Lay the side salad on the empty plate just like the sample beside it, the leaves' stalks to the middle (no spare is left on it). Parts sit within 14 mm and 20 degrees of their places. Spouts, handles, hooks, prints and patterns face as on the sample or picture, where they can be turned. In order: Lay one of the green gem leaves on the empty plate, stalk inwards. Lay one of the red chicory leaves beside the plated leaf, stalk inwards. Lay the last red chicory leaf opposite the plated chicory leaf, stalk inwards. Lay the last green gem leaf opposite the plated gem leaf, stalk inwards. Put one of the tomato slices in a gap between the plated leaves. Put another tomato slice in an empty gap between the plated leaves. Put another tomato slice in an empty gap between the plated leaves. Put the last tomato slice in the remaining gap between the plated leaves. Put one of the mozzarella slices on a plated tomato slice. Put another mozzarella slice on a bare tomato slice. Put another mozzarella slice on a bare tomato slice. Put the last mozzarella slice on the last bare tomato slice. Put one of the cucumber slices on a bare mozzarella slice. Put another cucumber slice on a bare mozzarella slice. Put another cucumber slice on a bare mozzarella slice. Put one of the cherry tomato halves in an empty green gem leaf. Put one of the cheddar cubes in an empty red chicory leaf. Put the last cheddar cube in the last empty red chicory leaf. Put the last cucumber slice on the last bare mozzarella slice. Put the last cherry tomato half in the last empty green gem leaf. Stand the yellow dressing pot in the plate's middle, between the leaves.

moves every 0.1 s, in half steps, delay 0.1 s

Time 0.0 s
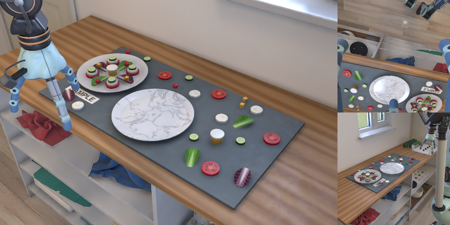C539 R435627412499600500443499582142t500418647i571541647m429541647e350548398

hold
R500492500
R502478501e500480500
R502464501501500498500e501460498
R504464502e501452498
R502480501499500502500e503464499
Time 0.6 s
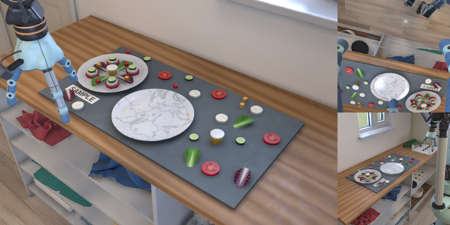C539 R435621412500600501443500582142t500418647i571541647m429541647e350544397

R498496499
hold
hold
hold
hold
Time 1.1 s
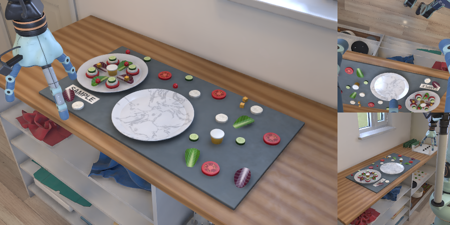C539 R434620412500600500443499582142t500418647i571541647m429541647e351539397

R502500501
B502498501
B505494503
B509489506
B512485508
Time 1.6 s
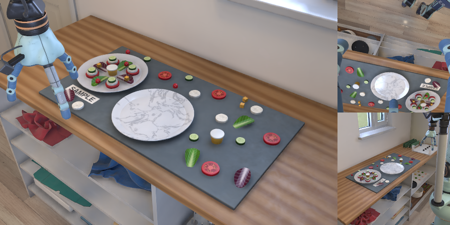C539 R436620412500600500443500582142t500418647i571541647m429541647e352539397

B515481510
B518477512
B520475513
B522472514
B525469516
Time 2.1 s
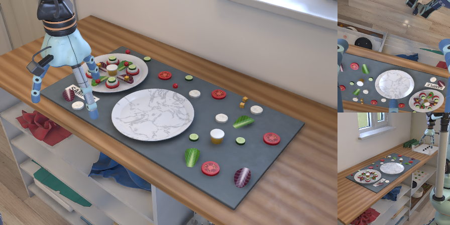C539 R450620411500600500439500579142t500418647i571541647m429541647e365539393

B527468518
B529465519
B529464519
B529464519
B530464519
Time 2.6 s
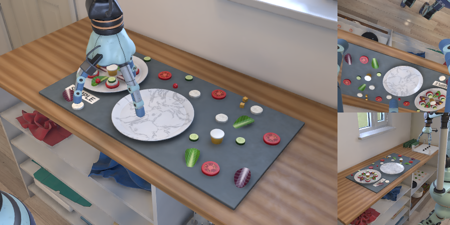C539 R473620412499600500434499575142t500418647i571541647m429541647e388539388

B530463520
B530464519
B528465518
B527466518
B525469517
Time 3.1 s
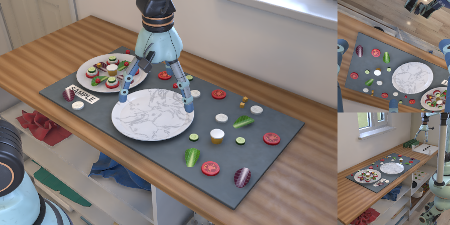C539 R496620414499600500428499570142t500418647i571541647m429541647e414539384

B524472515
B522474514
B519477512
B515480510
B512484509
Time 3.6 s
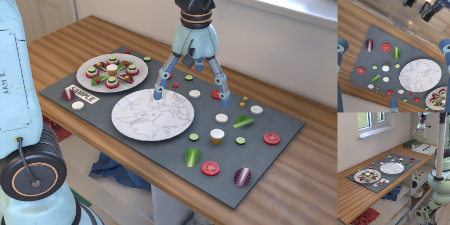C539 R513620417499600500425499566142t500418647i571541647m429541647e433539382

B509488507
B506492504
B503497502
hold
hold
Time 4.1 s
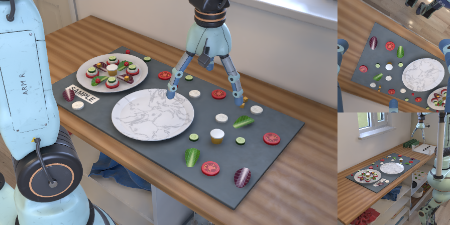C539 R518620418499600500423499564142t500418647i571541647m429541647e441539382

hold
hold
hold
hold
R503500514t500502500i498499500m502499500
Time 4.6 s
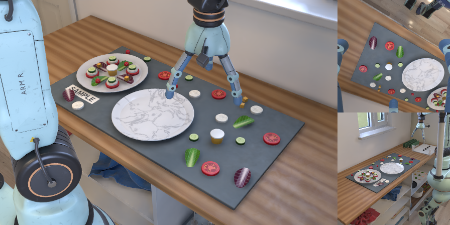C539 R518620418499600500423499564142t500418647i571541647m429541647e441539382

R508500532t500512500i490494500m510494500
R514504555i490494500m510494500
R519512570t500510499i491495499m509495499
R518550566t500507499i491495499m509495499
R514590549t500506500i490495500m510495500
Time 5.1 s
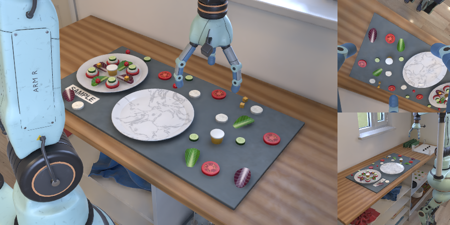C539 R521622431500600500423500564121t500431647i559534647m441534647e448540385

R508610532t500506500i489494500m511494500
R506614520t500506500i489494500m511494500
R505618513t500507500i490494500m510494500
R502618510t500508500i490494500m510494500
R502618507t500508500i490494500m510494500
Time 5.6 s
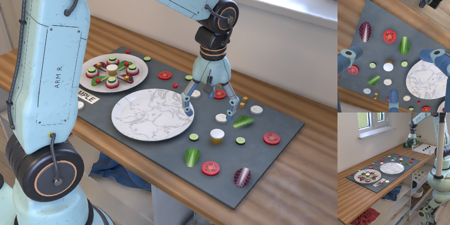C539 R523650438499600500423500564094t500440646i545526646m455526646e461544395

R502616504t500509500i491495500m509495500
R500608503t500509500i496497500m504497500
R499598501t500510500i497498500m503498500
R500572500t500502500i496497499m504497499
R500552500t500512498i481489495m519489495
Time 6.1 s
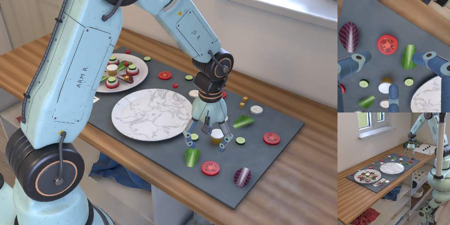C539 R523680439499600500424500564069t500453646i535520647m465520647e476552406

R500524500t500505500i499500500m501500500
R500508500i504502501m496502501
Rt500500501
Rm495503501
hold
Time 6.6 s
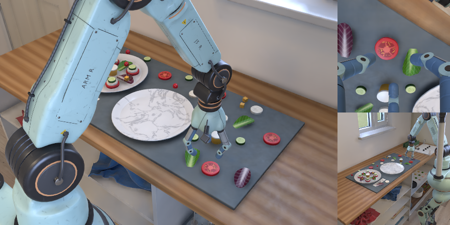C539 R523687439500600500424500564061t500461646i533519646m467519646e480555409

B502505500
B505514500
B507521500
B509525500
R499500501 B509523500
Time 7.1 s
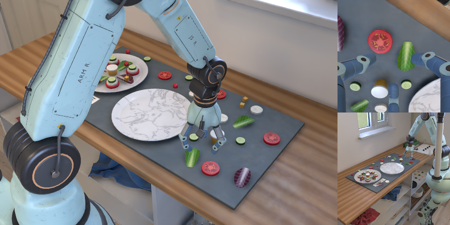C539 R519687445500600500424500564062t500461647i534519646m466520647e477555413

B506518500
B503509500
hold
hold
hold
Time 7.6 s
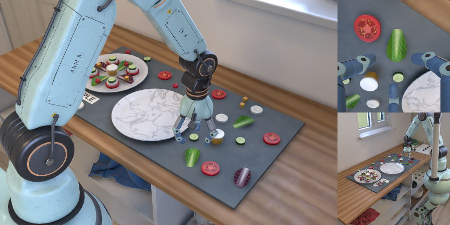C539 R516687451500600500424500564062t500461647i534519646m466520647e473555421

hold
hold
hold
hold
R493500490500510500500
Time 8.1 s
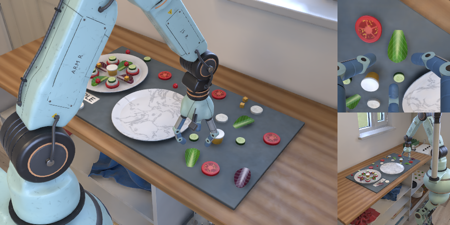C539 R516687451500600500424500564062t500461647i534519646m466520647e473555420

R487502482500526500500
R488506483500552500500
R494510489500574500500
R496514493500584500500
R497516497500588500500
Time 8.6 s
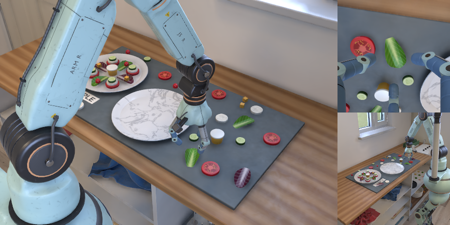C539 R514689447500600500460500592062t500461647i534519646m466520647e472554419

R499516499500586500500
R499516499500580500500
R500510500500550500500
R500502500500518500500
hold
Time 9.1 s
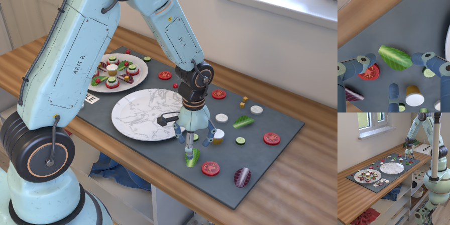C539 R513692447500600500522500598062t500461647i534519646m466520647e474556421

hold
R500512497
R500528494
R500548497
R500560500
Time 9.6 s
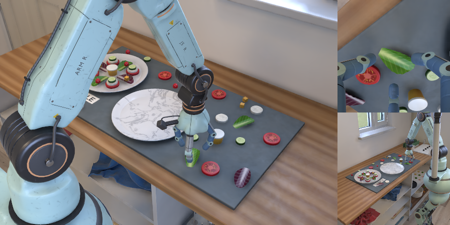C539 R513697446500600500523500597062t500461647i534519646m466520647e476557422

R500546500
R500522500
R499516499500500500500i500501501
hold
R500516500
Rt500499501
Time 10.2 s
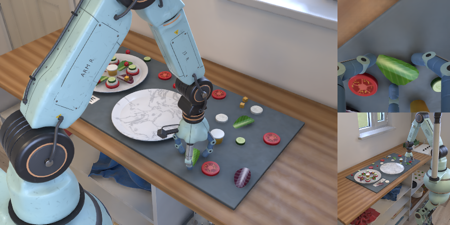C539 R513703446500600500522500597062t500461646i534519646m466519646e481562425

R500514500t500504501i495498501m503498501
R500506500i492496501
R500496500t500505500i496498500m504498500
R500496500t500506500i496498500m504497500
R500496500t500505500i497498500m505497500
hold
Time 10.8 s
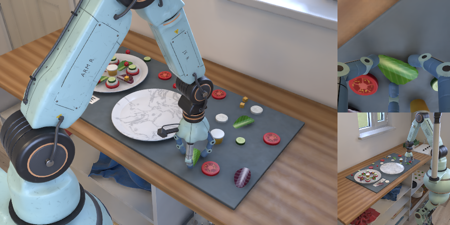C539 R513702446500600500522500597051t500467647i529517646m470517647e480562425

Rt500503499i496498499m504498499
Rt500502499
Rt500500499i498500500m502499500
Rt500499500m502499500
R500498500m503499500
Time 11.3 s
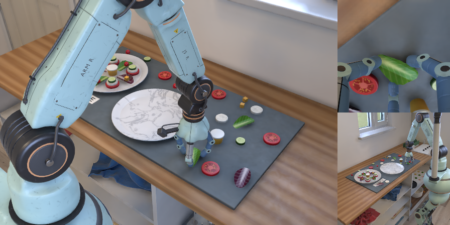C539 R513702446500600500522500597046t500470646i527515646m472516647e480561424

R500490500t500500501
R497480500500496500500i497500500m504499500
R492466506500480500500
R486454515500460500500i496499500
R474456525500438500500i496499499m504500499
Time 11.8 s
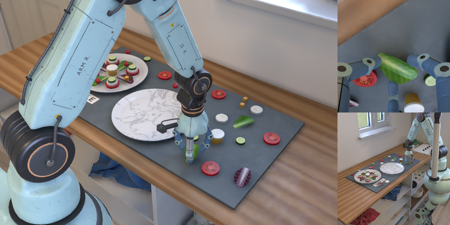C539 R512696447500600500512500599046t500470647i528516647m473515647e477559423

R463468536500422500500
R458480545500416500500i496499499
R453488547500414500500i496499499
R453494547500414500500
R453496547500414500500i495499499m505500499
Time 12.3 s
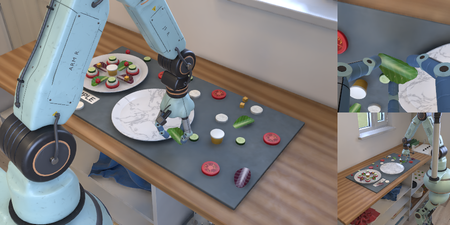C539 R501689458500600500440500580046t500470647i527515647m473515647e468554423

R453498547500416500500m505500498
R453500547500414500500
R456502547500416500500
R455500548500414500500i495500498
R453500547500414500500i494500498
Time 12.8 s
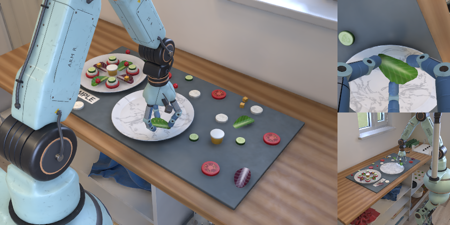C539 R489689471501600500401501511046t500470647i527515647m473515646e462554429

R452500545500416500500
R453502547500414500500
R455508545500418500500m506499499
R463518536500430500500
R475524526501444501500
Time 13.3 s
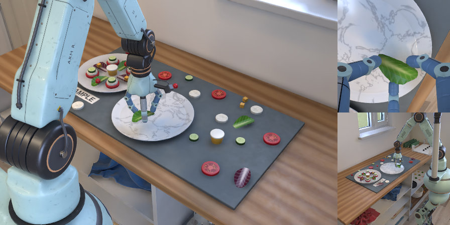C539 R476690483501600500423501437045t500470647i526515646m473516647e457556435

R488518513501468501500i495499499
Rm507499498
hold
Ri494499499m507498498
hold
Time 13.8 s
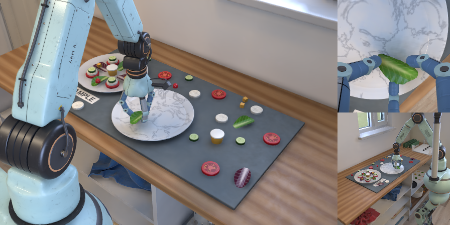C539 R474693485500600501437501422045t500470647i527515646m473515646e456558439

R500502500
R500512503
R500522506499502501500
R499526504
R499524501m507499499
